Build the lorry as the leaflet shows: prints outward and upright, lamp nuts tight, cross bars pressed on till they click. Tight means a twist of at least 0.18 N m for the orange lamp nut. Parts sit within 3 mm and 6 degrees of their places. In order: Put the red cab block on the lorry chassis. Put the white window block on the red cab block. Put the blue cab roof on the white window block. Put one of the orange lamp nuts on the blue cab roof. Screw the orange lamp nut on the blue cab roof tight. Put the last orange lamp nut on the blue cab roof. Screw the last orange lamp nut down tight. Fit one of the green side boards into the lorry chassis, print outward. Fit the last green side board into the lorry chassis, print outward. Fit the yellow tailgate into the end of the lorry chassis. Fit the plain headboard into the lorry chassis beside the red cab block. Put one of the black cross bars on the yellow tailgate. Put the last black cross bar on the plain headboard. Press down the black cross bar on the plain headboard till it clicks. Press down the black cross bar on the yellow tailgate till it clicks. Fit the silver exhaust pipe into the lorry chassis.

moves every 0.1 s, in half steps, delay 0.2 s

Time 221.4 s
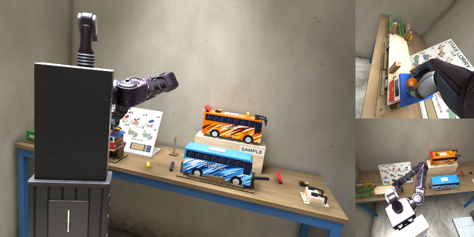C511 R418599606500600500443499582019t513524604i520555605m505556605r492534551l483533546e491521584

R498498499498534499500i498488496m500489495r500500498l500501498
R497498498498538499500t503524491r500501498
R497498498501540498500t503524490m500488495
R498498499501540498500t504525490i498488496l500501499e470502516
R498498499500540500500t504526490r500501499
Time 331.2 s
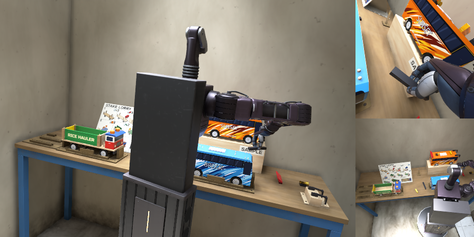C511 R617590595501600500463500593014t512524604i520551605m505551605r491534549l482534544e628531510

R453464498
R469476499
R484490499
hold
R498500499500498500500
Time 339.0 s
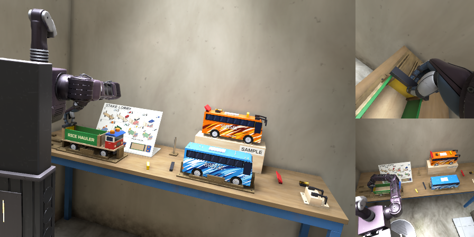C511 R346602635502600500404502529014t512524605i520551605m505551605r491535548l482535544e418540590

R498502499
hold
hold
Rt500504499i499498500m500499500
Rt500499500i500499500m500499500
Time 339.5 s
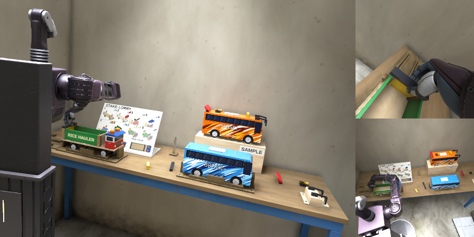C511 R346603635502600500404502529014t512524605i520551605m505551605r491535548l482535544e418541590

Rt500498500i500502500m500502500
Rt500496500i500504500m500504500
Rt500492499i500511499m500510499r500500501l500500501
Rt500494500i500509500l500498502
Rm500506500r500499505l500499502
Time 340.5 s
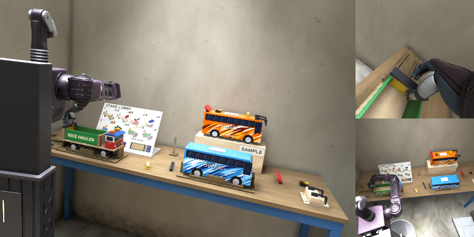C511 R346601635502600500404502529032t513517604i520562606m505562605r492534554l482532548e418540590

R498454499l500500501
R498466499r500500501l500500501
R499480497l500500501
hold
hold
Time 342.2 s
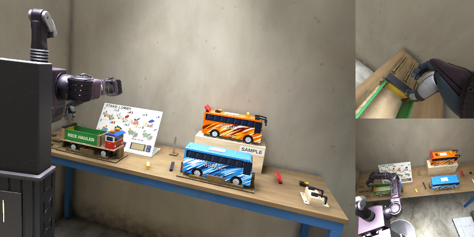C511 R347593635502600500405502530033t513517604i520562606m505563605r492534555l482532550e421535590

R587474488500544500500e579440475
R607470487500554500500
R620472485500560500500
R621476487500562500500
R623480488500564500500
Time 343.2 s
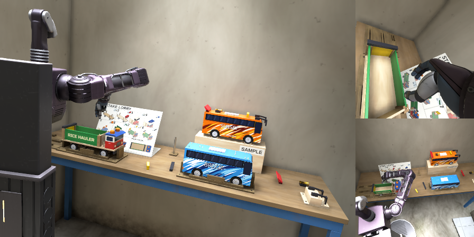C511 R401584629500600499467501595040t513513604i520566606m505566605r492534555l482532550e460518568

R624512486501562498500e550518442
R624518486499562497500e542520447
R623522485499562497500e532518454
R619528483498560499500e528520458
R619532480501562498500e525518459
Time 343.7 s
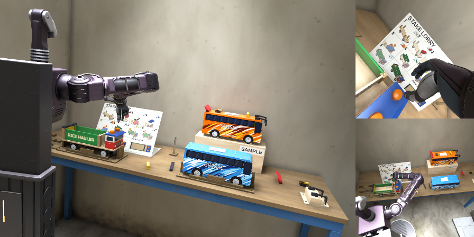C511 R433588625500600499521501598040t513513604i520566606m505566605r492534555l482532550e471523554

R619536475501562498500
R617538472501562498500
R615542468500562500500
R611546466498562499500
R609548462499562497500e507516486
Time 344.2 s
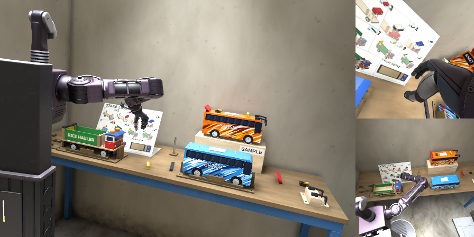C511 R464597619499600500569501573040t513513604i520566606m505566605r492534555l482532550e477529544

R607552458499562497500e506514492
R605556454501560498500e502518494
R600558453501560498500e499522502
R596560453501558498500
R585562455499552497500
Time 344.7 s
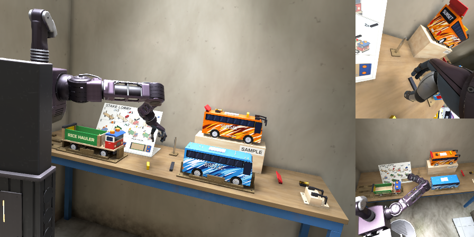C511 R491611608500600500596500528040t513513604i520566606m505566605r492534555l482532550e478533542

R566560462498542499500e491536513
R543554475500528500500
R522542485501516498500
R506528494
R497514498
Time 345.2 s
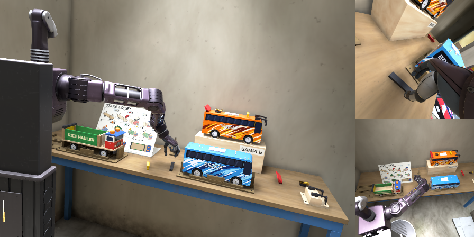C511 R506625600500600500600500495040t513513604i520566606m505566605r492534555l482532550e476541546

hold
hold
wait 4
R499496502
hold
hold
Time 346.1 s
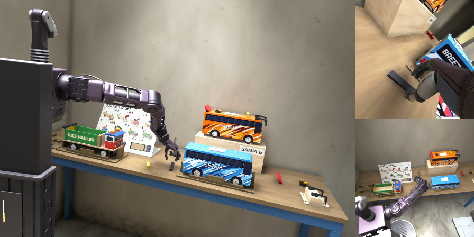C511 R506627600501600500600499495040t513513604i520566606m505566605r492534555l482532550e475542547

hold
R497510501
R497524501499502502500
R500538500
R500544500500502500500
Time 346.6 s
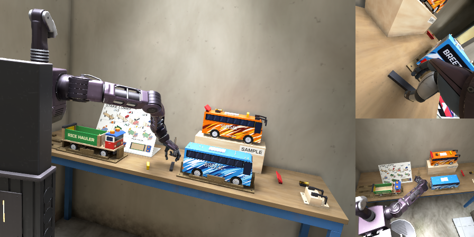C511 R506630600500600500600500494040t513513604i520566606m505566605r492534555l482532550e474543548

R498540499500502500500
R497526498
R498510499
R498502499
hold
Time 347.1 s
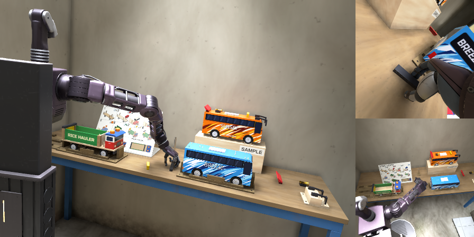C511 R506637600500600500600500493040t513513604i520566606m505566605r492534555l482532550e471549551

Rt500506500i500494500m500495500
hold
Ri500494500m500495500
Rt500504500i500494500m500494500
Rt500504500i500494500m500494500
Ri500493500m500494500
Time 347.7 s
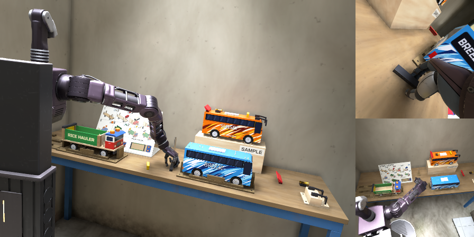C511 R506638600500600500600500493029t513519604i520560606m505561605r492534555l482532550e471549551

Rt500504500i500493500m500494500
Rt500504500i500493500m500494500
Rt500504500i500493500m500494500
Rt499500500i500497499m500498499
Rt500506498i499497498m500498498r500500499
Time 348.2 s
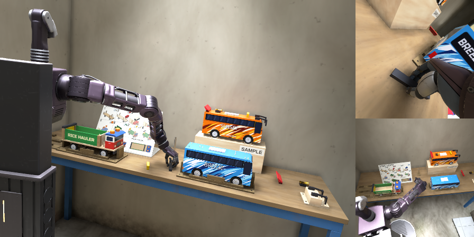C511 R506638600500600500600500493016t513523605i520551606m505552606r492534555l482532550e471549551

Rt501510497i499496498m500497498r500500497l501501498
Ri499497499m500498499
Rt501509498i499495499m499496499
Rr500500498l500500498
Rr500500498
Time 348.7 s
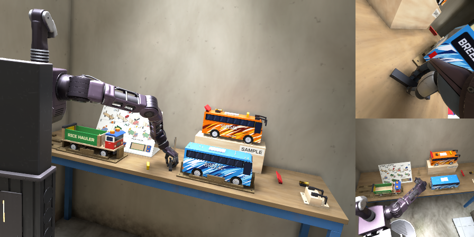C511 R506638600500600500600500493014t513524604i520550606m506552605r492534553l482533548e471549551

Rt501508498r500500498l500500498
hold
R498490499r500500498l500501498
R497478501
R486458507500490500500
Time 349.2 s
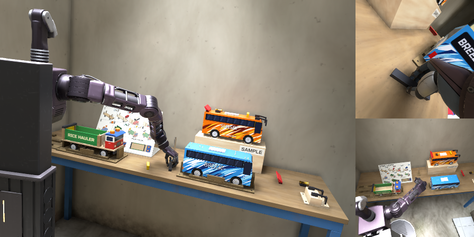C511 R506637600500600500600500493014t513524604i520550606m505551605r492534550l482533545e472548551

R465438520500476500500
R443426536500460500500r500501499e518450476
R427422545500448500500
R416422548500440500500
R412426547500438500500
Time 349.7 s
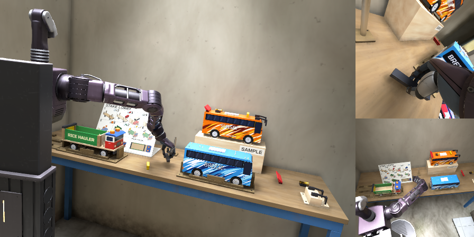C511 R495621608500600499597500523014t513523604i520550606m505551605r492535549l482534544e475539547

R411428544500436500500
R411432540500438500500
R408432538500438500500e504474493
R408434530500438500500
R407436525499438502500
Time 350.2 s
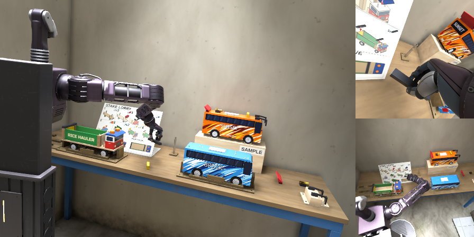C511 R472603619501600499571500571014t513523604i520550606m505551605r492535548l482534544e477533544

R407440518499438502500e499476497
R409444512501438503500e499474497
R407448506502436501500
R408454502500438500500
R412462499500438500500
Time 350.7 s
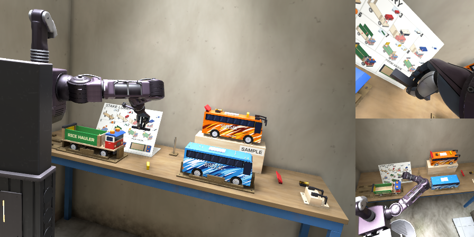C511 R452590623501600500529500596014t513524604i520550606m505551605r492535548l482534544e477527543

R415470494499438502500
R421478493499438502500
R423484493500436500500
R426492492500436500500
R428498489500438500500e485486526
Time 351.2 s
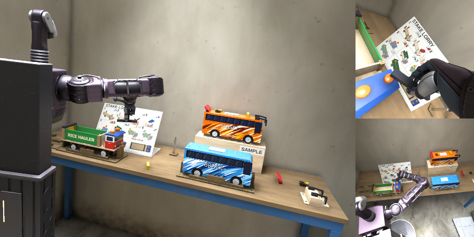C511 R431583622501600500475500597014t513524604i520550606m505551605r492535548l482534544e475524547

R431504488499438502500e482490531
R434508490500438500500
R436516489500438500500
R437524490500438500500
R438536488500438500500
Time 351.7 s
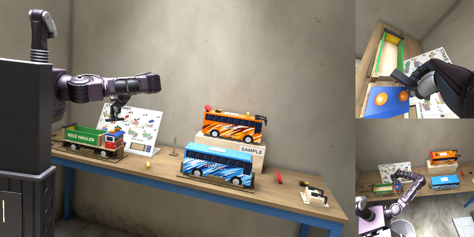C511 R414584620501600500429501570014t513524604i520550606m505551605r492535548l482534544e471523555

R447548489500446500500
R462558492500460500500
R477554495500476500500
R491540496502490501500
R498522496
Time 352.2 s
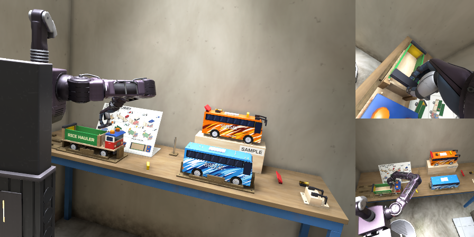C511 R403596618501600500407501536014t513524604i520550606m505551605r492535548l482534544e465531564

R499508497
hold
hold
Rt500508498i499494498m501497499r500501500
hold
hold
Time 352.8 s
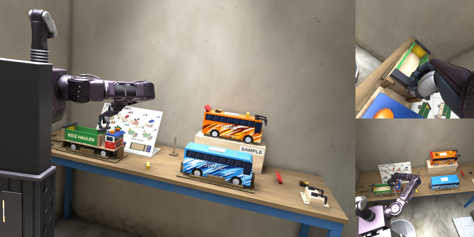C511 R403599618501600501406500535014t513524604i520550606m505551605r492535548l482534544e465533564

R501504498499498502500
R506510499499496502500
R504510498499498502500
R498506499
R496504499
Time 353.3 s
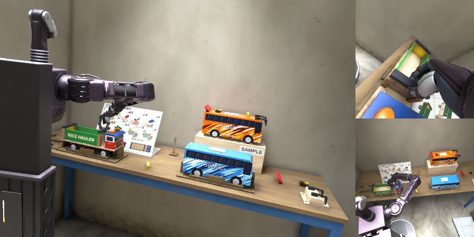C511 R404601618500600500406500534014t512523604i520549606m506551606r492536549l482534544e465535564

R496504499
R496504499
R497504498
R497504498
R498504499e500496500
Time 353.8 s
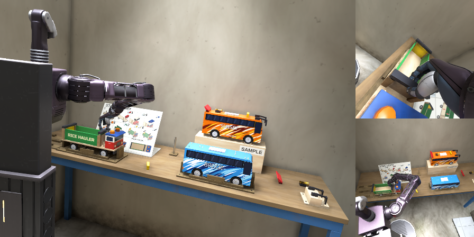C511 R403602618499600500406499534014t512523604i520549606m506551606r492536549l482534544e465535564

R498506499
R498506499t502508498
hold
hold
hold
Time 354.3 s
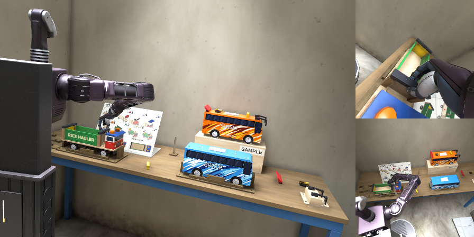C511 R403603618499600500406499534014t512523604i520549606m506551605r492536549l482534544e464535564

R498500499
R498494499
R499494497501502498500
R499494497503504499500
R499498497500504500500
hold
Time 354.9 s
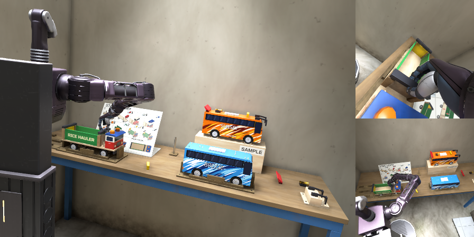C511 R403602618500600501407499536014t512523604i520549606m506551605r492536549l482534544e465534564

R498502499497502501500
R497502501494502501500t503508498i499495498
R497502501493500503500
R498502499493500503500
R500502500494500501500
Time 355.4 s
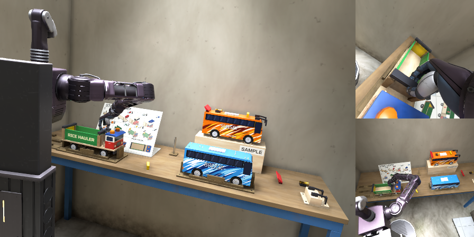C511 R403602618498600497407500537014t514523604i520549606m506551605r492536549l482534544e464535565

R500502500496500499500
hold
R498502499
hold
Rt500508499m499497499
hold
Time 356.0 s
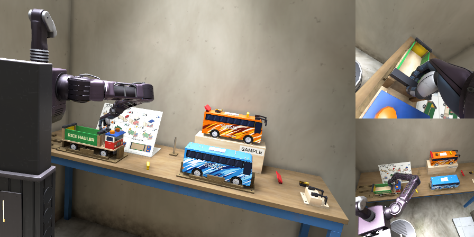C511 R404603618498600494407500537014t514523604i520549606m506551605r492536549l482534544e464535565

hold
R498498499
R499494502
R499494502498498499500
hold
